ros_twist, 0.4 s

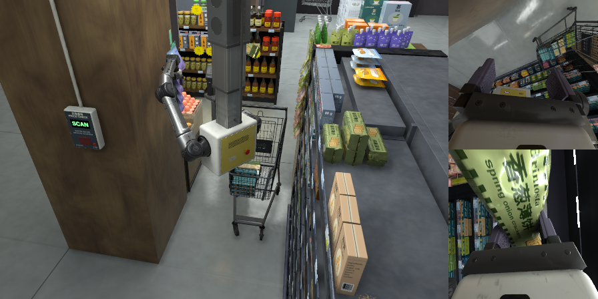R 288 -367 1605, -10 -99 -12, -2 -12 99, 50. L 557 4 1361, 0 0 -100, 0 -100 0, 94. Base. Camera -1240 1045 2203, 64 -53 -55, -64 -77 -1

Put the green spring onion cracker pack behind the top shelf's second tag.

right_twist: {linear: {x: 0.000, y: 0.000, z: 0.000}, angular: {x: 0.00, y: 0.00, z: 0.00}}
right_gripper: {position: 0.047}
left_twist: {linear: {x: 0.000, y: 0.000, z: 0.000}, angular: {x: 0.00, y: 0.00, z: 0.00}}
left_gripper: {position: 0.094}
cmd_vel: {linear: {x: -0.082, y: 0.100}, angular: {z: -0.109}}
